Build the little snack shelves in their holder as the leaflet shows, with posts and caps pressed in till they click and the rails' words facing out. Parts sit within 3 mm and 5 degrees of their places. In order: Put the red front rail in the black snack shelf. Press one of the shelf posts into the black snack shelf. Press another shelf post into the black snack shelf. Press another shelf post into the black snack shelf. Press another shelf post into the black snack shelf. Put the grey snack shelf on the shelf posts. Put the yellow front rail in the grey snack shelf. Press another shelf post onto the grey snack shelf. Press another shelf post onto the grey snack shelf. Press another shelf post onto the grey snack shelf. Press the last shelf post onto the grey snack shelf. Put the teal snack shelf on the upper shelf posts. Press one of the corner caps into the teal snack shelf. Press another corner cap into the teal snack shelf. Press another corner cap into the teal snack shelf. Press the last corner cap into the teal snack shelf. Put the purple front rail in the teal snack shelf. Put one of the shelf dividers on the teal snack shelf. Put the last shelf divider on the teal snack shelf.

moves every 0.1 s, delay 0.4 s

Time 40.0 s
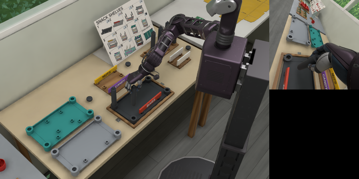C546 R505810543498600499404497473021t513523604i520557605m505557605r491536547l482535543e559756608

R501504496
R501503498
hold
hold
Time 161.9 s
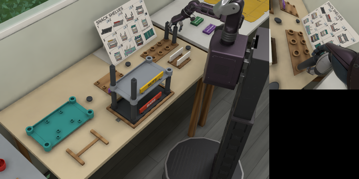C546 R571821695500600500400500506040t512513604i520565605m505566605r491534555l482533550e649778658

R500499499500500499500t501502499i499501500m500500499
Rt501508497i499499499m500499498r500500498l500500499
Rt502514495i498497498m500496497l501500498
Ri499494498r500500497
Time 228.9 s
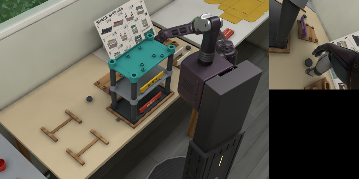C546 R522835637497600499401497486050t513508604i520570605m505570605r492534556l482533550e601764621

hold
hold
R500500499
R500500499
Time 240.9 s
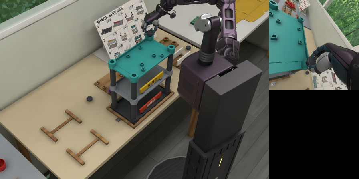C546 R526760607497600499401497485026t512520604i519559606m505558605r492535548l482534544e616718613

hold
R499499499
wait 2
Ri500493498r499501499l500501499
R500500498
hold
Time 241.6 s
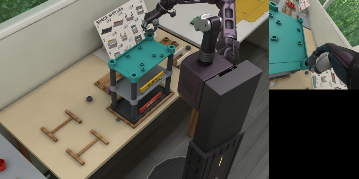C546 R526759607497600499401497485026t512520604i519559606m505558605r492535548l482534543e616718613

R500500498500500499500
R499501499501500498500
R499502498502500496500
R499502498502500495500
R499503498502500496500
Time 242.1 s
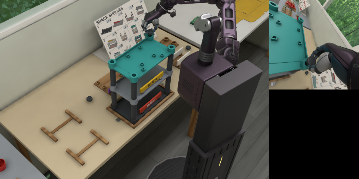C546 R526759607498600499401497485026t512520604i520559605m505558605r491536547l482535543e616718613

R499503498t502514497r500501500
R500505498501500499500
R500505498
hold
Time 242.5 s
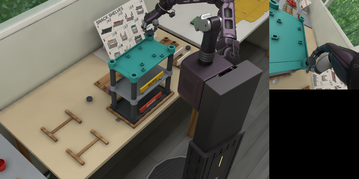C546 R526760607503600501401503485026t512520604i520559605m505558605r491536547l482535543e613716613

hold
R500501499
hold
hold
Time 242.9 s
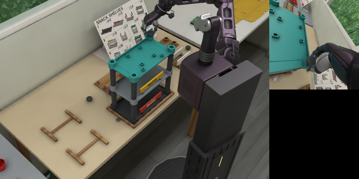C546 R526762606504600502401504485026t512520604i520559605m505558605r491536547l482535543e613716613

hold
R500502499t502518495i498491497m500492497
R499505499500500499500t504528490i498485496m500487496r500500501l500500501e498498499
R499508498500500498500t504532487i498483494m499485494
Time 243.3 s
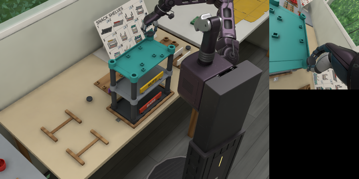C546 R526762606504600502401504485026t512520604i520559605m505558605r491536547l482535543e613717613

R499509498501500497500t504532486i498482494m499484494
R499510498t504533486r500500499
R499511499l500500499
R500511499500500498500m500486496
R500509499i498485496m500486495
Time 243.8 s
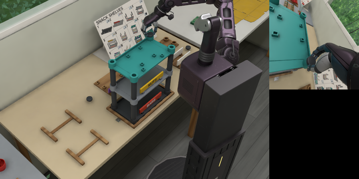C546 R526764606505600502401505485025t513521604i520558605m505558605r491536548l481535543e612716613

R501504499499500499500
R501498500499500501500
R501495499499500502500
R501494499
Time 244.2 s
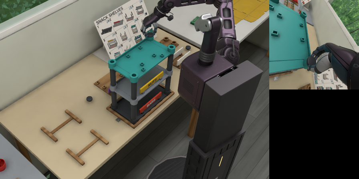C546 R526764606506600503401506485025t512519605i520556604m505557603r491536547l481535543e612716613

R500495498
hold
Ri497483494m499484493
hold
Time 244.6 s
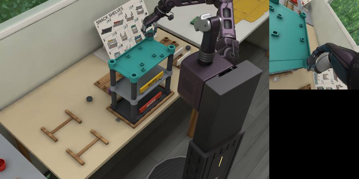C546 R526764607504600502401504485025t512520604i521558605m505557605r491536547l481535542e613717613

hold
R500501499
R500503499t503526491i499487496m500488495
R500503499t501509498i500496499m500496499
Rt500499500i500501500m500501500
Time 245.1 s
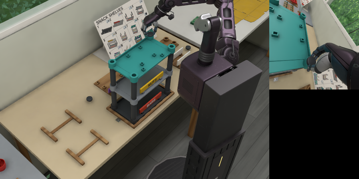C546 R526763606504600502401504485024t512520604i520558605m505557605r491536547l481535542e613716613

Rt500497500i499503500m500503500
Rt500496499i499505500m500506500
Rt500492499i500509500m500509500r500499504l501499503
Rt501494500i500507500m500506500r500499503l500499502
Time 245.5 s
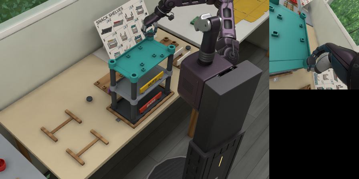C546 R526764607504600502401504485027t512519605i520559605m505557605r491536547l481535542e613717613

Rt501497500i500502500r500498506l501498505
R499499498r500500503l500499502
R499495498t500501500r500500503l501498503
R500490499500499500500t500497500i500504500m500504500r500500502l501499502
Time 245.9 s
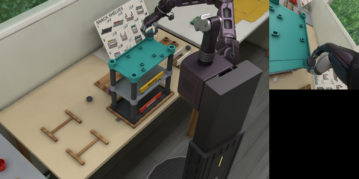C546 R526764607504600502401504485042t512512604i520567605m505566605r491535549l482534544e613717613

R500484499500498500500
R500481499500497500500r500500502
R499483498500496500500l500500501
R499488498500496500500r500500501e499496498
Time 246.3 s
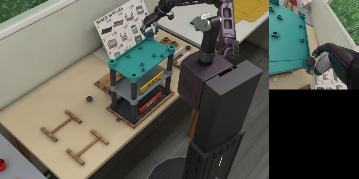C546 R526762606504600502401504485043t513512604i520567605m505567605r492534553l482532548e613717613

hold
R500497499l500501501
R500499499
hold
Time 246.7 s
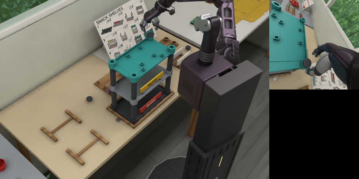C546 R526756606504600502402504480049t513509604i520570605m505570605r492534555l482532549e613715612

hold
R499501500
R498503507498501501500
R496509520495503504500
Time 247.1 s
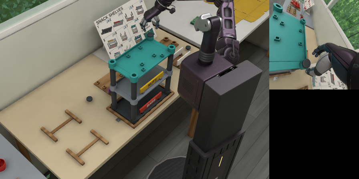C546 R526756607504600502402504480049t513509604i520570605m505570605r492534555l482533550e613715612

R496518537492507507500
R498530556490511509500e509536515
R506544573490515510500e512543515
R518561586491519510500e516550514
R536578594494524508500e521555511
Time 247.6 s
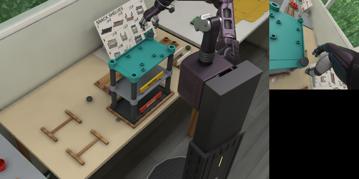C546 R525759614499600496401498483049t513509604i520570605m505570605r492534555l482533550e613720615

R557591595497527505500e526557506
R577599587501528500500e529555501
R594599574504527495500e530547495
R604593559506525490500
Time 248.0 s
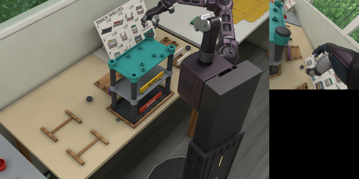C546 R530781645484598485402485509049t513509604i520570605m505570605r492534555l482533550e619739620

R602578541506521488500
R590560527506517487500
R568541515505512489500
R539521507503507493500e508505495
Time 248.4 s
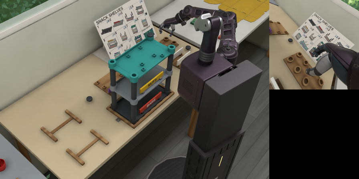C546 R564819676484599493410488542049t513509604i520570605m505570605r492534555l482533550e630758619

R516508501502503497500
hold
hold
hold
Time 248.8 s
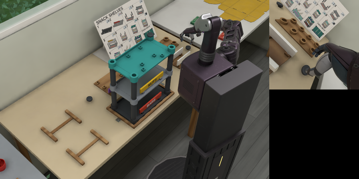C546 R593837684497600501418497557049t513509604i520570605m505570605r492534555l482533550e636766616

hold
hold
R499498499
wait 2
R499499498
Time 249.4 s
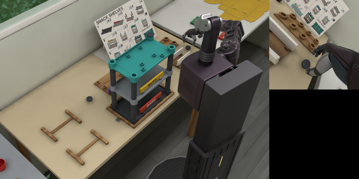C546 R594838684498600502418497558049t513509604i520570605m505570605r492534555l482533550e637766616

hold
hold
R499503499
R499508499
R499514498
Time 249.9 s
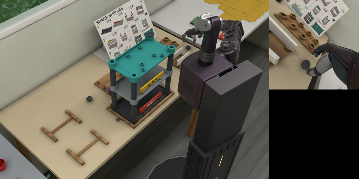C546 R594838684498600502418497558049t513509604i520570605m505570605r492534555l482533550e637765616

R500518498
R500516499
R500513499
hold
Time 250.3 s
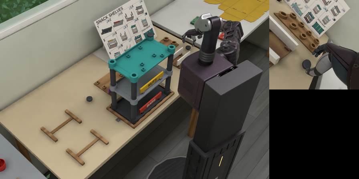C546 R593841684498600501418497558049t513509604i520570605m505570605r492534555l482533550e635768616

hold
hold
Rt500507500i500493500m500494500
Rt500513500i500487500m500488500
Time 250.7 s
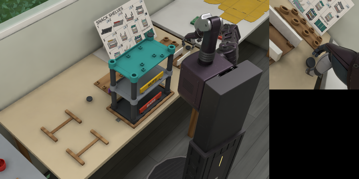C546 R593846684498600501418497558049t513509604i520570605m505570605r492534555l482533550e633772616

hold
Rt500511500i500489500m500489500
Rt500501500i500500499m500501500
Rt501506498i500498499m500499499r500500499l500500498
Rt501513497i499496499m500497498r500500497
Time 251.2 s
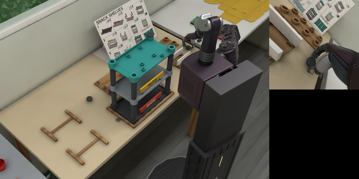C546 R593846684498600502418497558029t513519604i520560605m505560605r492534555l482533550e633772616

Ri499494499m500495498l501500498
Rt501513497i499491498m500493498l501501498
R499497498m500492498r500500498
R499494499t501513497i499491498r500500498l500500498
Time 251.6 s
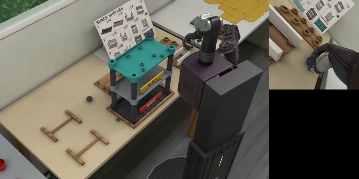C546 R593846684498600502418497558027t513520604i520560605m505560605r492534554l482533549e633772616

R500493499r500500498l500500498
R500493499r500500498
R500495498
Rr500501498l500500498
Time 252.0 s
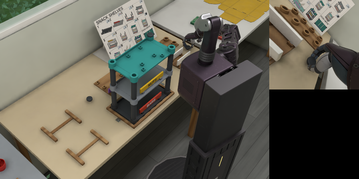C546 R593845684498600502418497558026t513520604i520559605m505559605r492534551l482534547e633771616

hold
hold
R499492499500499500500r500501498l500501499
R499483498
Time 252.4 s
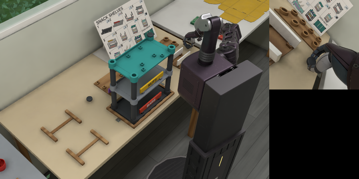C546 R593844684498600502418497558026t513520604i520558605m505559605r492534549l482534545e634770616

R499469497500498500500
R498459494500497500500e515473499
R496449490500495500500e518468497
R494444486500494500500e521468493
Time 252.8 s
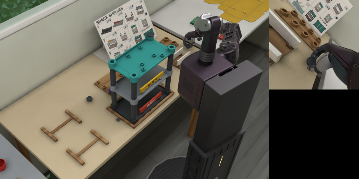C546 R593841684498600501418497557026t513520604i520558605m505558605r492536547l482535543e635768616

R491444480500493500500e522472492
R488446474500492500500e520477490
R485449468499490500500e519481489
R483454463499489500500e517485489
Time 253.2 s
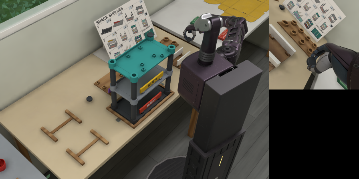C546 R592823681498600502415497552026t513520604i520558605m505558605r492536547l482535543e642757615

R481458459499488500500
R480462456500486500500
R479465454500485500500
R479468452499484500500
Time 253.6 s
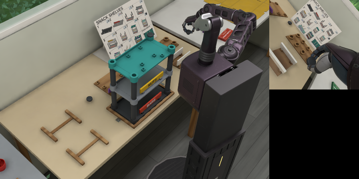C546 R587803670498600502409497541026t513520604i520558605m505558605r492536547l482535543e650749610

R478470450499484500500t502514496
R478472449499484500500
R478474449499483500500
R478474448499482500500e496489501
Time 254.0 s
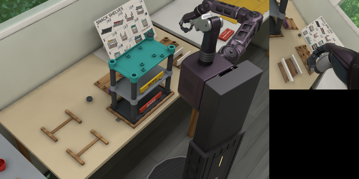C546 R579789653497600502403497523026t513520604i520558605m505558605r492536547l482535543e655746607

R478475448499483500500e494487502
R478476447500483500500e492486503
R478476447500483501500e488487505
R478476447499483501500e485485506
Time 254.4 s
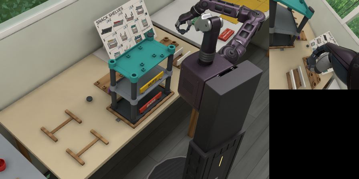C546 R571779633497600501400497501026t513520604i520558605m505558605r492536547l482535543e655743607

R479476447499484500500e483482506
R479477447499484500500e480480506
R480477447499485500500e477479506
R480477448499485500500e475477505
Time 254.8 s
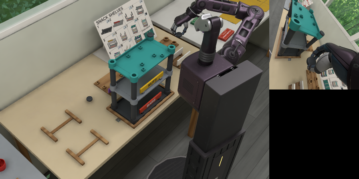C546 R563769613497600501402497479026t513520604i520558605m505558605r492536547l482535543e651737608

R483482454499487500500
R486487463499488500500
R491494476499491501500
R495499488499494501500
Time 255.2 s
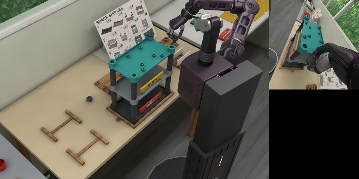C546 R556761593497600500408498460026t513520604i520558605m505558605r492536547l482535543e642728611

R498502496499497500500
R499503498
hold
hold
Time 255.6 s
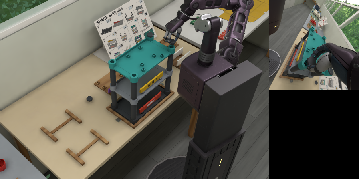C546 R552757583497600499414497449026t513520604i520558605m505558605r492536547l482535543e636724612

hold
hold
hold
hold
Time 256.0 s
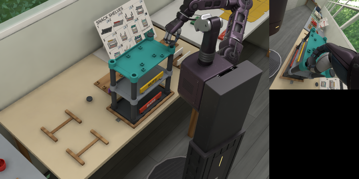C546 R552758582497600499415497448026t513520604i520558605m505558605r492536547l482535543e635724612

R499501500
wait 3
R500503499
R500505500
R500507500
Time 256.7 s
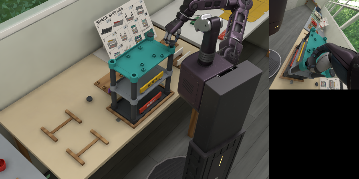C546 R552759583497600499415497448026t513520604i520558605m505558605r492536547l482535543e635725612

R499506499
R499506499
R499505499
hold
Rt500514496m500494498
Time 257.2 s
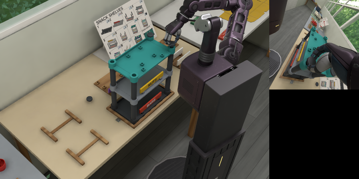C546 R552761583497600498415497448026t513520604i520558605m505558605r492536547l482535543e636726612

hold
hold
R499504499501500499500t502522493i498489497m500490497
R499509499t503528490i498486496m500487495
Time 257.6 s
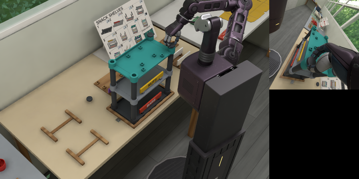C546 R552762583497600499415497448026t513520604i520558605m505558605r492536547l482535543e636726613

R499512498502500498500i498485496
R499511499t503528490m500486495
R499510499501500498500t503528489
R499509500
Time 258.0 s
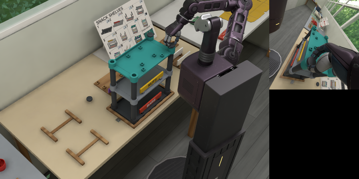C546 R552763583498600499415498448025t513521604i520558605m505558605r492536547l482535543e635727613

R499504501499500500500
R500499501498499501500
R500496500
R499496500
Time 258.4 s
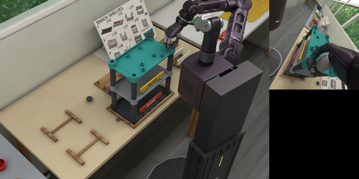C546 R552764583498600501415499448025t513520604i520557605m506558604r492536547l482535543e635726613

R499496499
Re502496498
hold
hold
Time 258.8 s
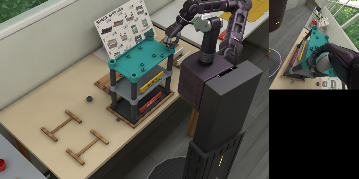C546 R552764583497600499415497447025t513521604i520558605m506558605r492536547l482535543e635727613

hold
R499501499
R500502499t502521494i498488497m499489496
R500502499t500507499i499496499m500496499
